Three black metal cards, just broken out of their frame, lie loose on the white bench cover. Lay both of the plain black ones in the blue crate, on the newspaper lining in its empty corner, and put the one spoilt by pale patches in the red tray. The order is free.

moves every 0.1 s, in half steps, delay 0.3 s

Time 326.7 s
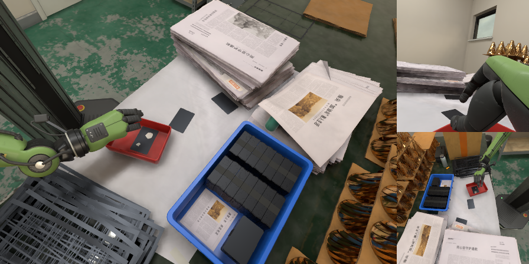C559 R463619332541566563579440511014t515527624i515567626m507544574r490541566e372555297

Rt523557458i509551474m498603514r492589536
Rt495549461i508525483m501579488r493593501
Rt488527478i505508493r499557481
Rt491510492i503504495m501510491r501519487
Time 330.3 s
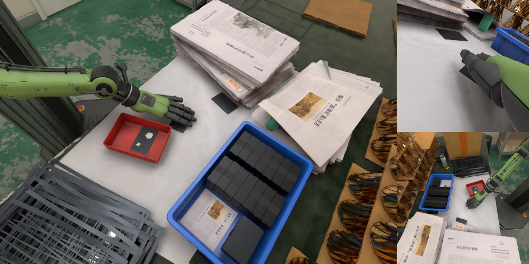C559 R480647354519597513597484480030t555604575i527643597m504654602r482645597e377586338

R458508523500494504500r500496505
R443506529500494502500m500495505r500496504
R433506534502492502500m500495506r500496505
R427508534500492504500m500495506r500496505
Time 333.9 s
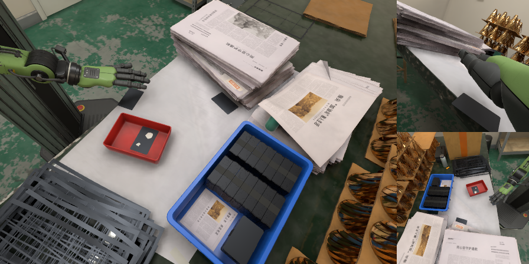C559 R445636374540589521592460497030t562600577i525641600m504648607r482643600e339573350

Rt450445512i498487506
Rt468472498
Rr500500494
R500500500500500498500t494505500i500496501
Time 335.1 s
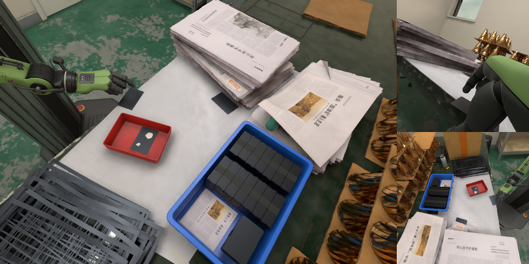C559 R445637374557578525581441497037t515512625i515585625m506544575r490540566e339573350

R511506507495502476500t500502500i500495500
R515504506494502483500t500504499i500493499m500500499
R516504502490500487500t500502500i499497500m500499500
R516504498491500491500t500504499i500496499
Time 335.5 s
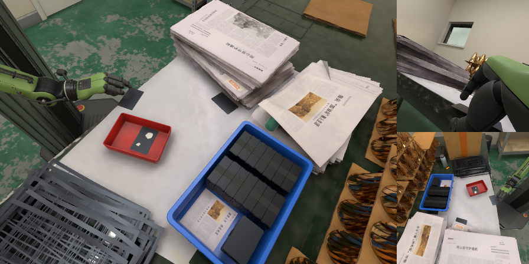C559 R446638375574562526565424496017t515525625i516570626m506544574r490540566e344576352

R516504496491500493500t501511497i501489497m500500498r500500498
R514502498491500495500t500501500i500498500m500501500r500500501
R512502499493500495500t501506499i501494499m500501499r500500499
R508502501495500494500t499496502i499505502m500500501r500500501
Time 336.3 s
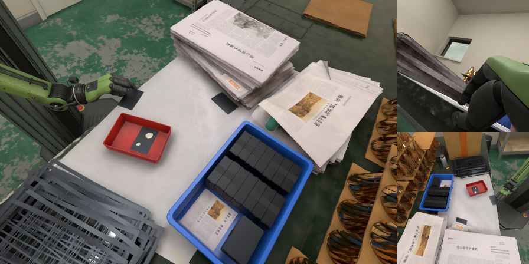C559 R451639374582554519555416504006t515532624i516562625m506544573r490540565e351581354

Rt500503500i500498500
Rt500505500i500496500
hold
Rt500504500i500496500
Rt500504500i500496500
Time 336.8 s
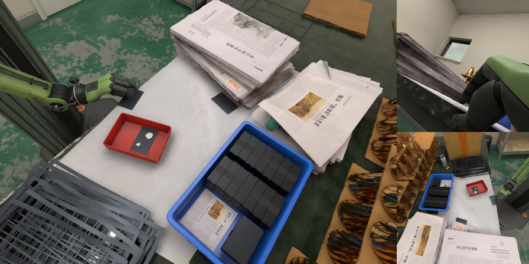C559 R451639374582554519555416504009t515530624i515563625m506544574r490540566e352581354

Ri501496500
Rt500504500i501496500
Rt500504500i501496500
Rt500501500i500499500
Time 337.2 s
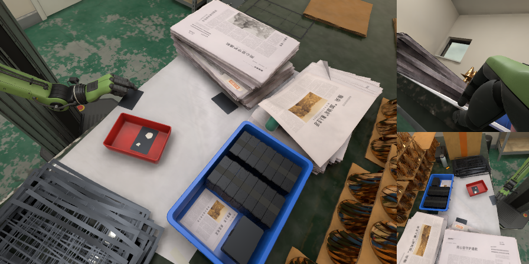C559 R451639374582554519555416504000t515536624i516558625m506544574r490540566e352581354

Rt501507497i501491496m500500499r500500499
Rt502514494i503484493m500500497r500500497
Rt502519492i503480491
Rt502516493m500500497r500500497
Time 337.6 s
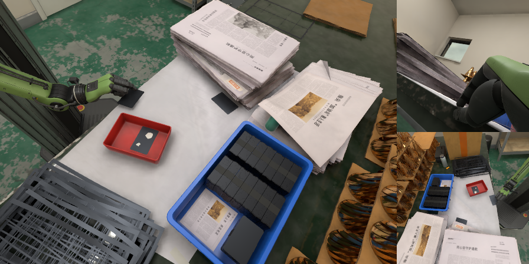C559 R451639374582554519555416504000t515538625i516556626m506544574r490540566e352581354

Rt502516493m500500497r500500497
Rt502517493m500500497
Ri498484492m500500497r500500497
Rt503517493m500500497r500501497
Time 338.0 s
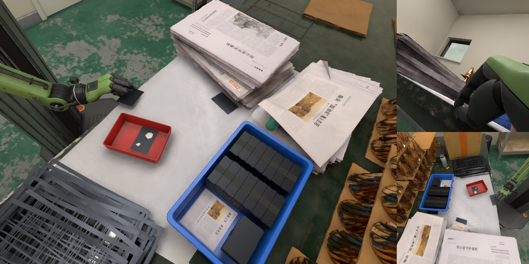C559 R451639374582554519554416504000t516541623i521552624m506544571r490540563e352581354

Rt503513495i499487494r500500498
Rt502504499i502495498m500500501r500500501
Rt501499500i502500500m500500502
Rt501498500i501502500
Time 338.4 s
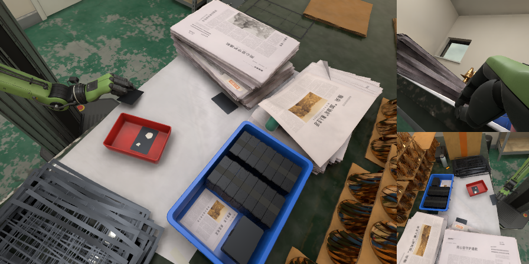C559 R451639375582554519554416504000t514541623i518552624m506544567r490541559e351581354

Rt500497500i501503500r500500501
Rt500496500i501504500
Rt500491500i499509500m500500503r500499503
Rt500490501i496510501m500500504r500499504
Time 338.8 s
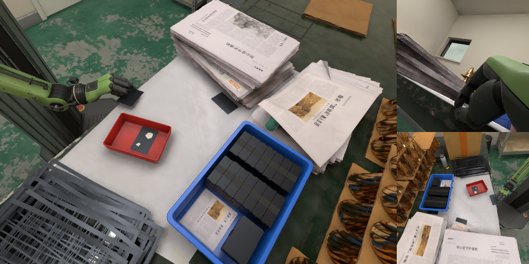C559 R451639374582554519554416504000t515539623i521554625m506544568r490541560e351581354

Rt500494501i495506501m500500504r500500504
Rm500500503r500500503
Ri497500500
Ri499500500
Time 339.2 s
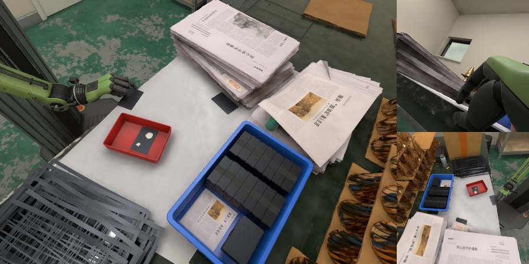C559 R451639374582554519555416504007t515531624i520563625m506544571r490540563e352581354

Ri499500500m500500501r500500501
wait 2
R495500493498500500500
R492500487496498498500
R493500489
hold
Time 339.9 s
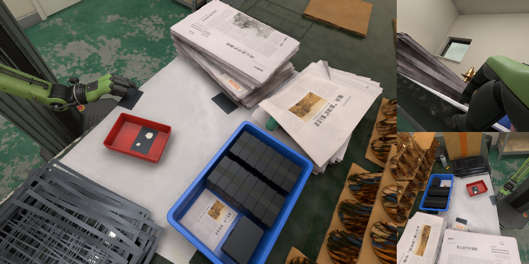C559 R451639374582554519555416504011t515529624i515565626m506544574r490540566e352581354

hold
hold
Rt500505500i500494500
hold
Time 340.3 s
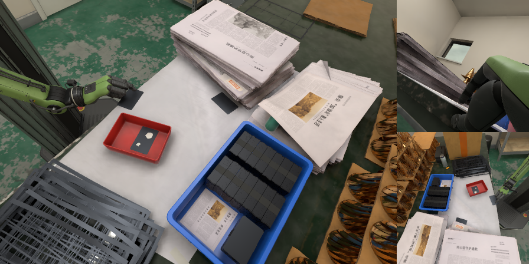C559 R450639372582554519554416506011t515529624i515565626m506544574r490540566e351581352

Rt500505500i501493500
Rt500504500i501493500
Rt500504500i501494500
Rt500504500i501493499
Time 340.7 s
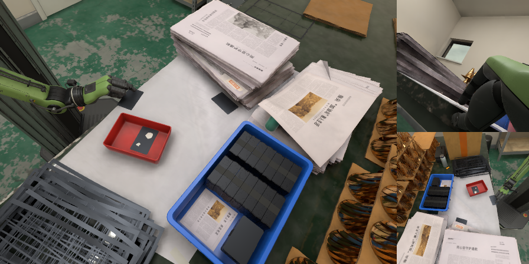C559 R450639373582554519554416506005t515532624i515561626m506544574r490540566e351581352

Rt500505500i500498499
Rt500504499i501493498
Rt501512495i502485494m500500497r500501498
Rt502518492i504477490r500500497
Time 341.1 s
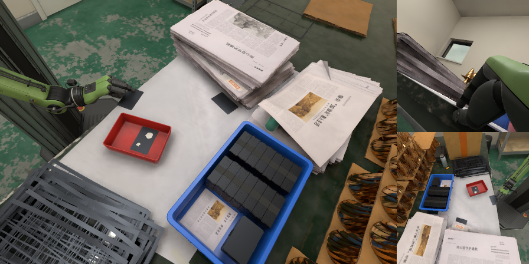C559 R450639373582554519554416506000t515536625i516555626m506544574r490540566e351581352

Rt502519492i505476489m500500497r500500497
Rt501517493m500500497r500500497
Ri504478490m500500497r500500497
Rm500500497r500500497
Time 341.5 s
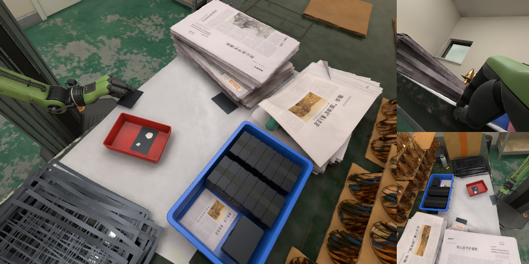C559 R450639373582554519554416506000t516540623i516553626m506544572r490541564e351581352

Rm500500497r500500497
R500494500
R502476498500498502500m500500497r500501497
R513462494500496500500
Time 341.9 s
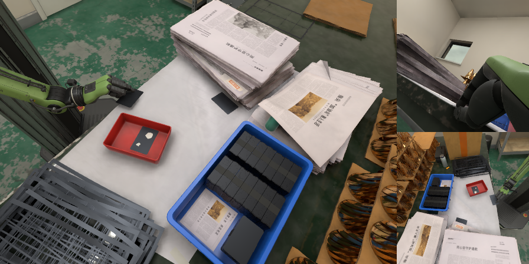C559 R450639373582553519553416506000t516540623i516553626m506544568r490540561e351581352

R533456490500494498500m500500497
R553452486500492500500t502517493m500501498r500501499
R568442480502488504500
R579440471503486508500
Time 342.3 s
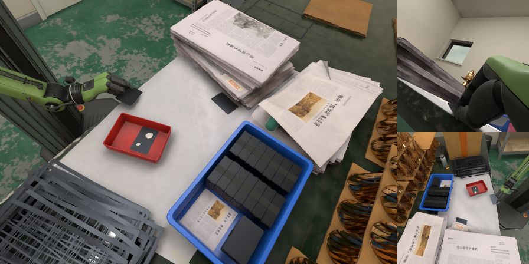C559 R451634372582554520554416507000t515540623i517550625m506544565r490541557e349579351

R586446462505486511500
R591456453506488515500
R594466443508492517500
R591474435508498517500
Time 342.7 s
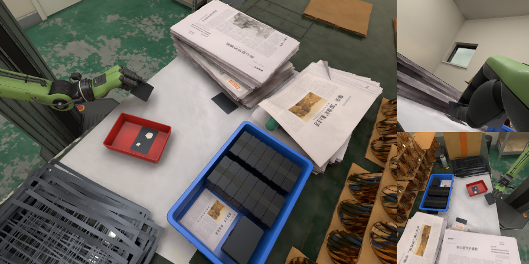C559 R464623368578555528555417510000t515540623i517550625m506545563r490542556e354579340

R586480428508504517500
R582482424508508517500
R577484419508512517500
R573486415508516515500
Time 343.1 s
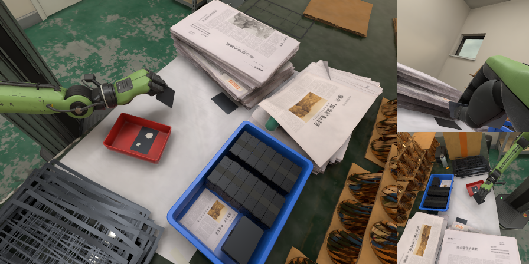C559 R483616357569563536564424510000t515540623i517550625m506545563r490542556e370577322

R566488410508520515500
R562488406510522515500
R555488403510526515500
R549490400510530515500
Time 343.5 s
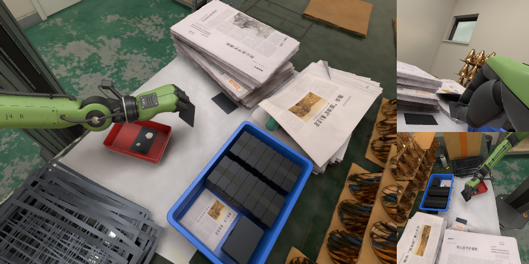C559 R499612340563569536573432500000t515540623i517550625m506545563r490542556e384572311

R543494399510532515500
R537498397510534513500
R531500398508536513500
R523504403508536513500
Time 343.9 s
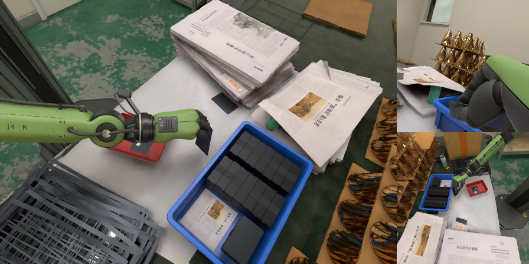C559 R510609319561574530579442482000t515540623i517550625m506545563r490542556e393566304

R518504407509536511500
R512506412509536509500
R509504420507534509500
R505504435507530507500
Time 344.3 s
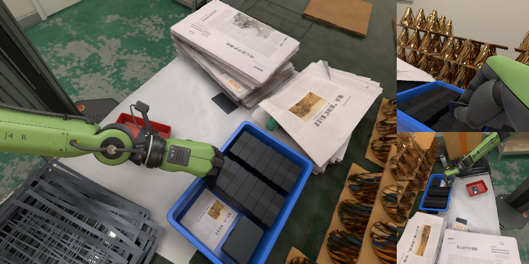C559 R517609297559578520577452459000t515540623i517550625m506545563r490542556e399562301

R503502451505524506500
R502500468502514504500
hold
R502500496500502500500
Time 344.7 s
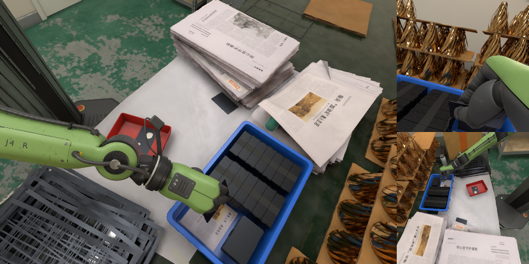C559 R518610281558580511568460439000t515540623i517550625m506545563r490542556e404561300

Ri503482492r500501499
hold
R500510502
R500526502500498500500
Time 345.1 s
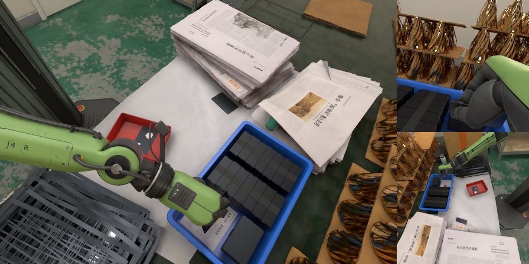C559 R518611276558581509564461434000t515540623i517550625m506545563r490542556e405561300

R500544502
R500556500500498500500
R500558500500498500500
R500552500
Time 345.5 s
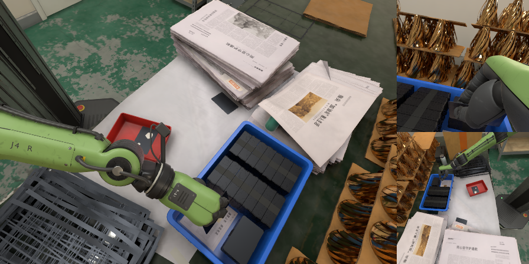C559 R518613276558581509564461434000t516540623i518550625m506545563r490543555e406562302

R500544500
R500532500500502502500
R500520500t503517493i502482491
R500510500
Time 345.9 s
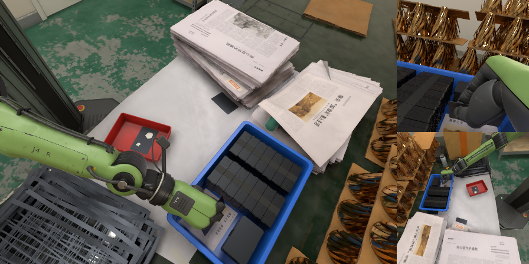C559 R518625276558581510565462435000t516540623i518550625m506545563r490543555e410567308

hold
hold
hold
Rt501509497i501491496
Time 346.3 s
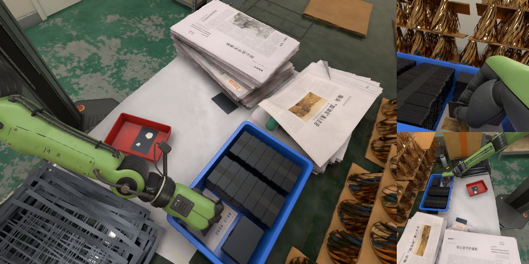C559 R518629276557581510565462434000t516540623i518550625m506545563r490543555e413569311

Rt500499500i500500501
Rt500498500i500501500
Rt500497500i500502500
Rt500497500i500503500
Rt500492500i499511500m500499503r500499503
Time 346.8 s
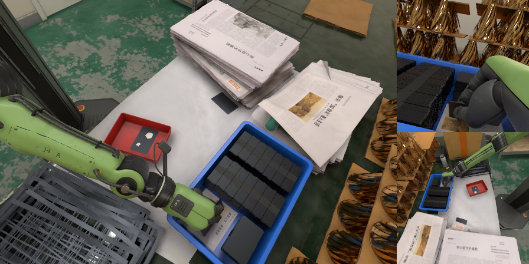C559 R518630276557582510565462434000t516540623i518551625m506545563r490543555e413569311

Rt500488501i498514500m500500506r500499505
Rr500499506
Rt499496500i498506500m500500502r500499505
Rm500500502r500499505
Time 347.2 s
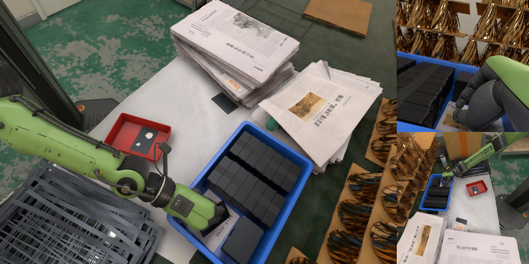C559 R518630276557582510565462434000t516535623i518556625m506545564r490543556e413569311

R500490500t499500500m500500502r500499504
R500474500500498498500m500500502r500499503
R500456500m500500502
R498444500m500500502
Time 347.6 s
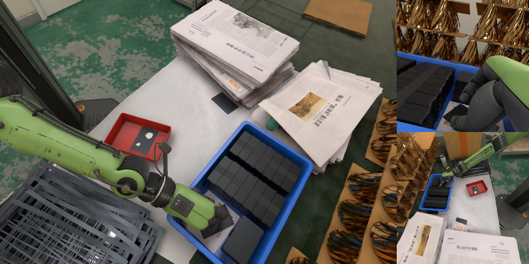C559 R518630276557582510565462434014t515527624i515567625m506544569r490541563e413569311

R500438500m500500502
R500444502500502500500m500500502
R500460502
R500480502m500500502
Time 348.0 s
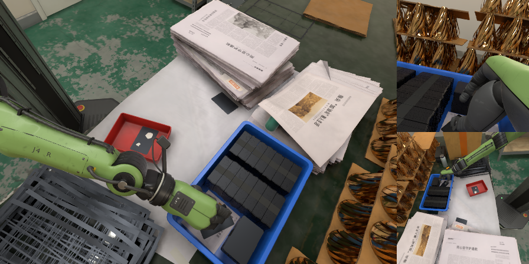C559 R518622276558581510565462435015t515526624i515567625m506544571r490540566e409566306

hold
hold
hold
Rt505502501i500504501m500500501
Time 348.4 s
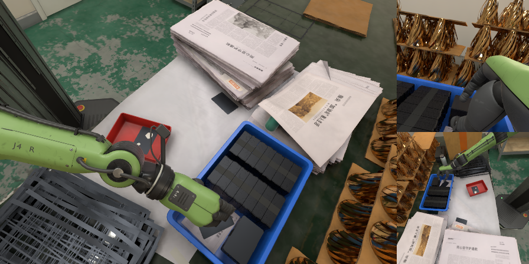C559 R518613276558581509564461434015t515526624i515567625m506544573r490540566e406562302

Rt528515497i499522500m499502517r500499507
Rt547534485i503549491m497527545r498508533
Rt545551468i507562478m495579543r495550553
Rt519557458i509550474m499605507r492593530
Rt494547462i509524483r492593495
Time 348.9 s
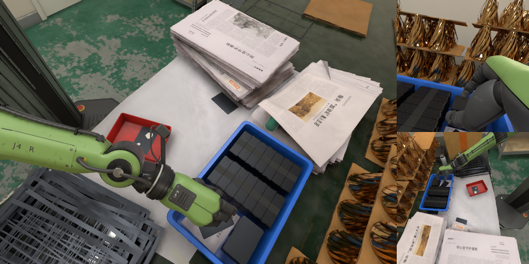C559 R518613276558581509564461434014t533534624i515582626m506544586r490539571e406562302

Rt491525479r498556476
Rt494509492i503503496m501507493
Rt494503500i501504496m500503496
R499504512496496502500t494502500r501501499
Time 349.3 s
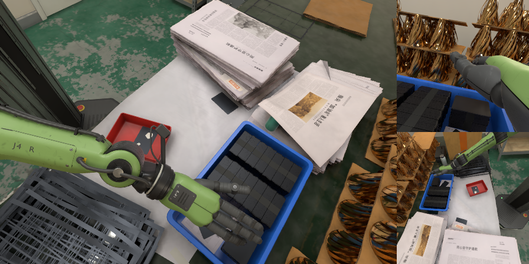C559 R518613276558581509564461434032t564598577i525640601m504650607r481635607e406562302

R500512536493490505500
R501520564489484505500i500501498
R500524587483478508500
R498526603479474508500
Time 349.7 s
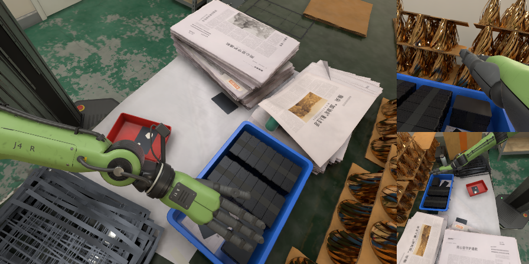C559 R518614278557582509566461436029t556604574i527644597m504652605r482645598e406562302

R496528609479472508500i500501498
R494530611479474508500
R491528614479474508500
R489526616479474508500
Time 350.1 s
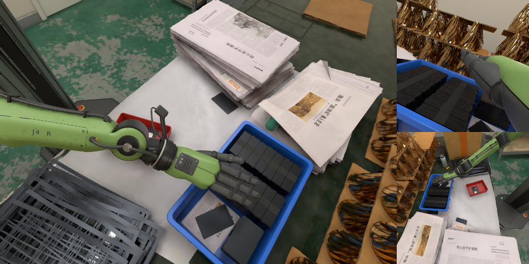C559 R518619296551586507577458453028t555604574i527642599m504651605r482645598e404568307

R485526614477474507500
R485526616479472506500
R483526615479474506500
R485524612479476508500
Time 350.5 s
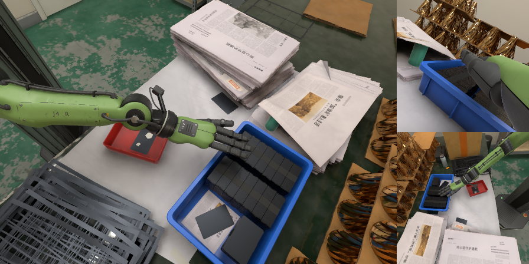C559 R516625320545589502587457475028t555604574i526641600m504651605r482645598e402577318

R484520606481476506500
R484518590485478506500
R486514572487484506500
R491508547492490503500
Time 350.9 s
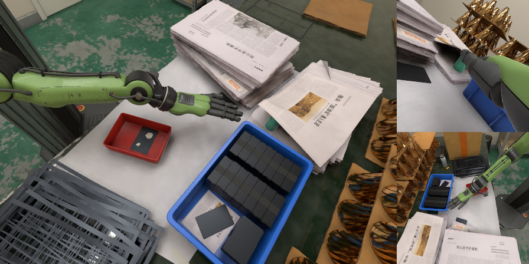C559 R513630342540591495591459499028t555604574i526641600m504651605r482645598e400584332

R495504523
hold
R498502502500500500500
R500500502
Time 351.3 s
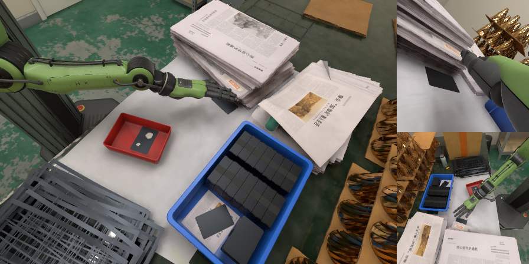C559 R511632355539592492592462512028t555604574i526641600m504651605r482645598e398588343

hold
hold
R497510510505504506500
R496522521510508513500
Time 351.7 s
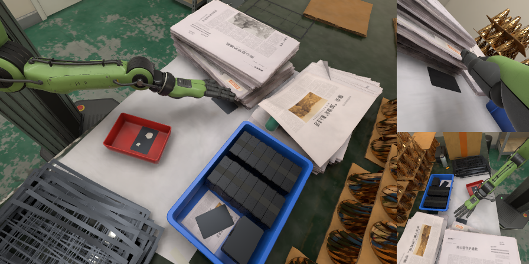C559 R511633355539592492592462512028t555604574i526641600m504651605r482645598e398588344

R501538530514510517500
R510550531516512518500
R523554524512508513500
R535548510505504507500
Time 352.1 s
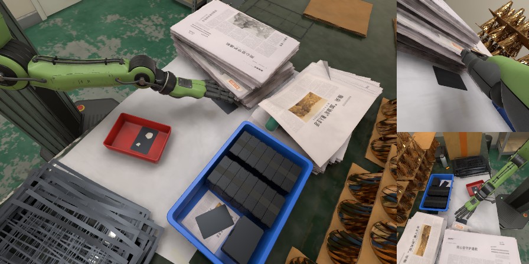C559 R510636358533594495594467507028t555604574i526641600m504651605r482645598e399589346

R539534504
R536518500500502502500
R528512501
R520512500
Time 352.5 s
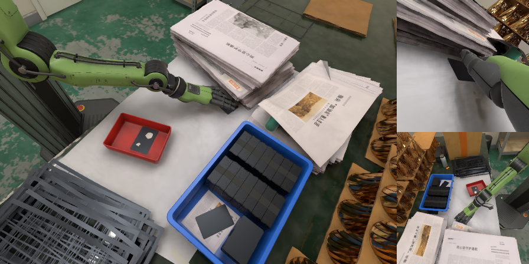C559 R515647362525597500597475500028t555604574i526641600m504651605r482645598e408589352

R510518499m500502497
R500522500500500502500i500502497
R490520501m500500499
R482518504i501502497m500500499
